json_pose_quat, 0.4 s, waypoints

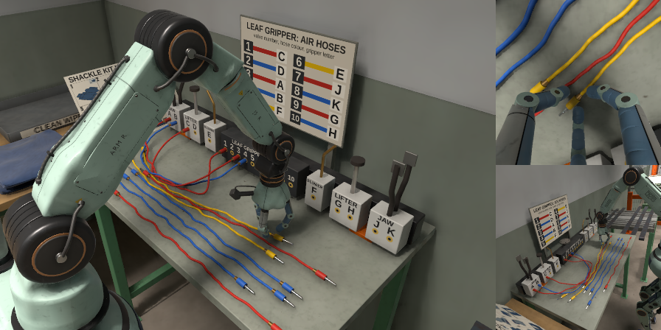R 464 -58 37, -1 0 -100, 93 36 -1, 30, tips 0 -23 147, 20 11 147, -21 12 147. Base. Camera -138 -591 752, 59 60 -54, 71 -70 0
{"arm": {"position": [0.464, -0.058, 0.037], "rotation": [0.005, -0.566, -0.825, 0.002], "gripper": 0.030, "thumb": [0.000, -0.023, 0.147], "index": [0.020, 0.011, 0.147], "middle": [-0.021, 0.012, 0.147]}, "base": [0.000, 0.000, 0.000]}

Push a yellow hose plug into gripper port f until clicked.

{"arm": {"position": [0.478, -0.072, 0.029], "rotation": [0.004, -0.581, -0.814, 0.002], "thumb": [0.000, -0.022, 0.147]}}
